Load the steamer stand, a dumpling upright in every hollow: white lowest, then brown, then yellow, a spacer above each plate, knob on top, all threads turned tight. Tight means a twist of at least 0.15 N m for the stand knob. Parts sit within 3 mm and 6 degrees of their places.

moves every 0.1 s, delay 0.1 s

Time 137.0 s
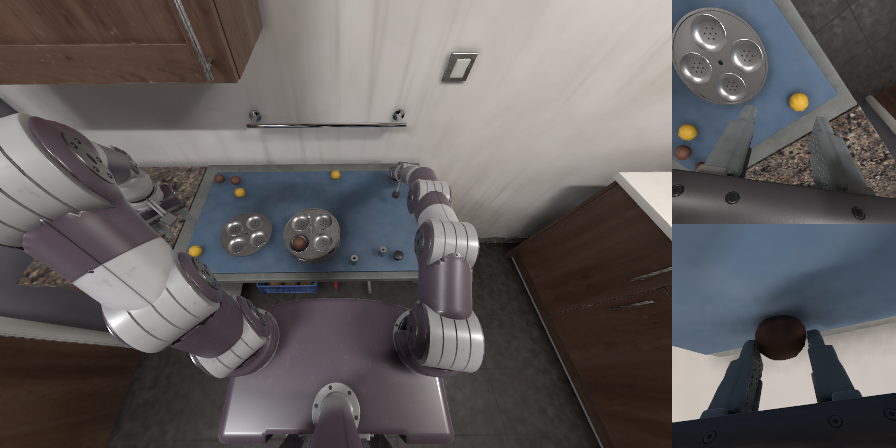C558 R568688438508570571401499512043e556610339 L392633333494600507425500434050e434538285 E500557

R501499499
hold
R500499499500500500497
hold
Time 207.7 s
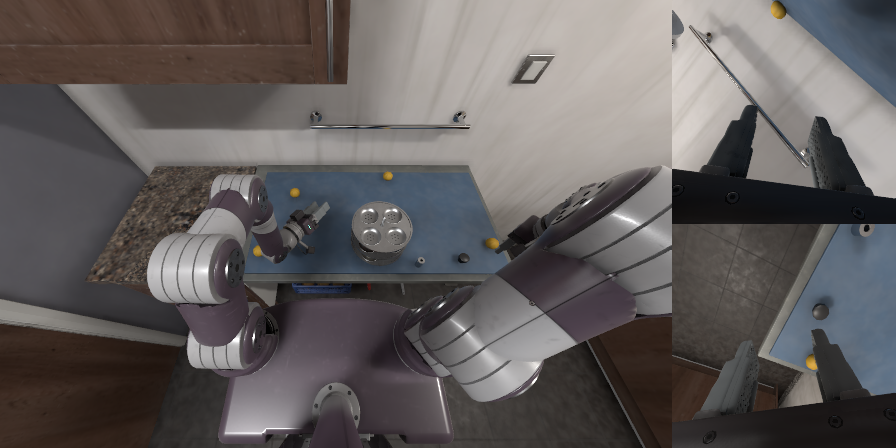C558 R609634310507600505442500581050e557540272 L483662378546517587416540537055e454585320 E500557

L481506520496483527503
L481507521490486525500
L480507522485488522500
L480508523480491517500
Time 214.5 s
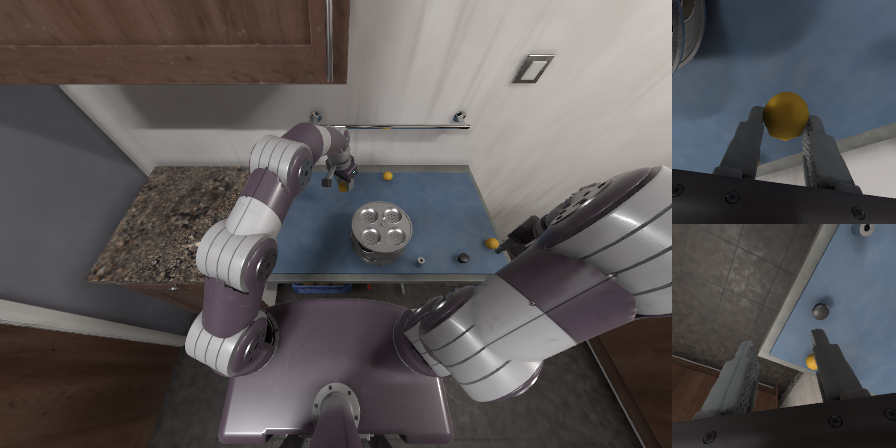C558 R609634310507600505442500581050e557540272 L512654391516597517430499571037e479569323 E500557

L550480478499522499500
L537486483499516499500
L524491488500510499500
L517492490500508499500
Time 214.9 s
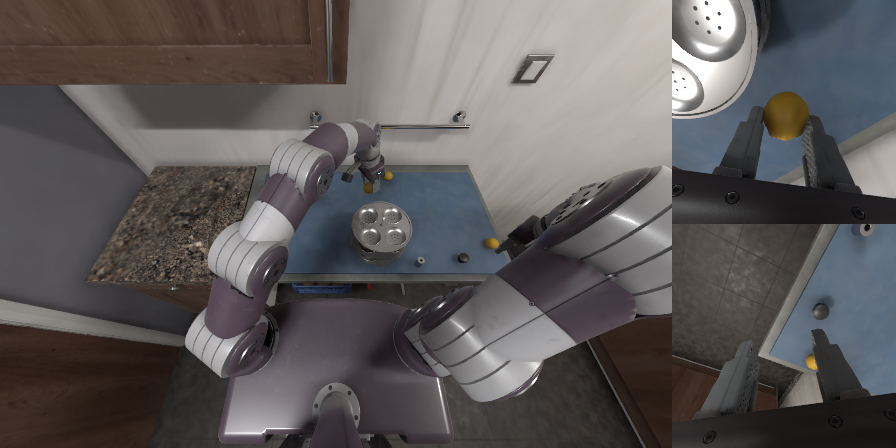C558 R608634310507600505442500581050e556540272 L531647384520597511452500588037e486570320 E500557

Re500501500 L516492490500507499500e508496498
L516493490500507499500
L517494486500508500500
L524492472500513500500
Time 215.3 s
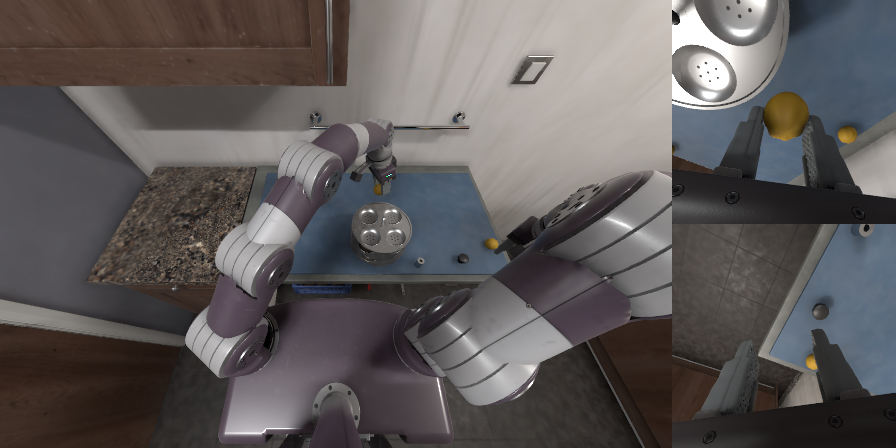C558 R609635310507600505442500581050e557541272 L539645379522597509462500593037e490570319 E500557

L529489458500518499500
L522493447500519499500
L512497443500517499500
L505499446500515499500
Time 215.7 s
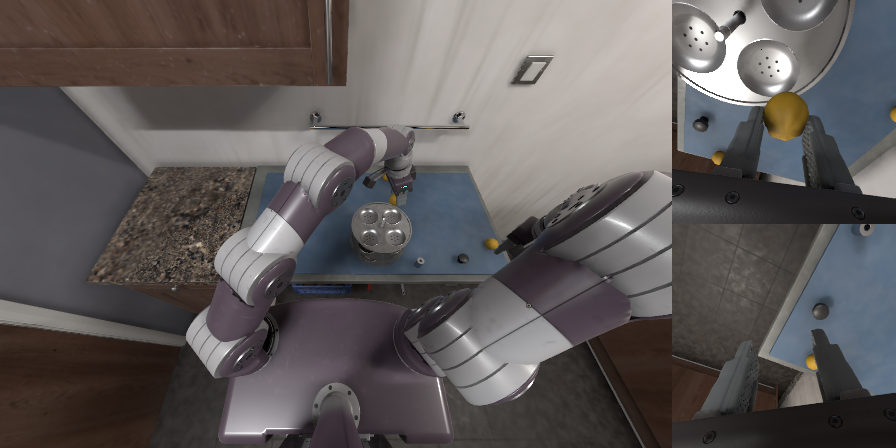C558 R608635310507600505442500581050e556541272 L549643361524597504487499599037e492562308 E500557

L502501451499513499500
L501501461499510499500
L501501473499507500500
L500500486
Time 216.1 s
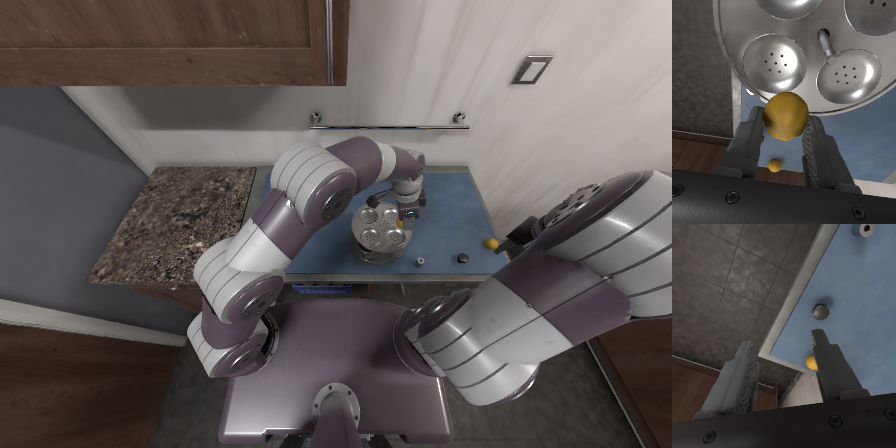C558 R609635310507600505442500581050e557541272 L552643342526597499505500600037e491556300 E500557

L499499495500501500500
hold
hold
hold
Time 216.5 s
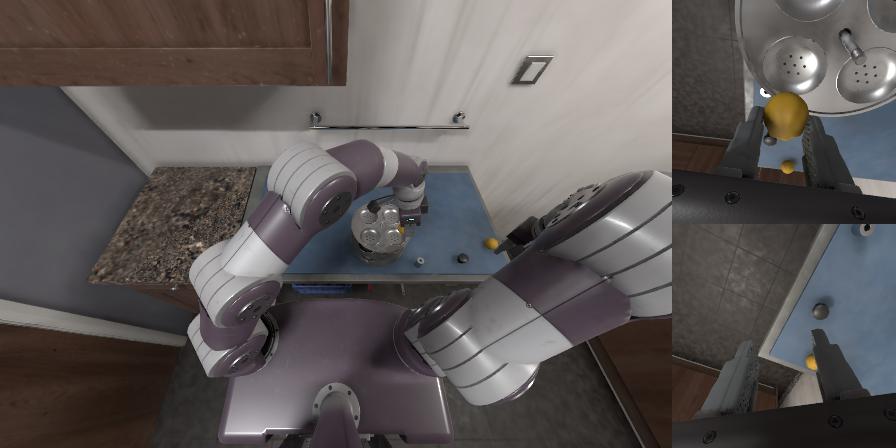C558 R608635310507600505442500581050e556541272 L552643340526597498507500600037e491555300 E500557

hold
L499499500
hold
L498499500
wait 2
L498500499
L495506500
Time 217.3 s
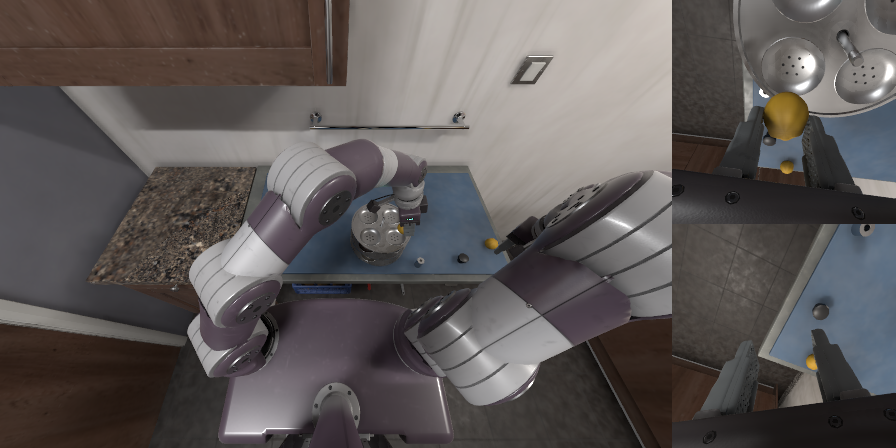C558 R608635310507600505442500581050e556541272 L551643340526597499507500600037e491555300 E500557

L492514501
L490520501
L490522501
L493518501
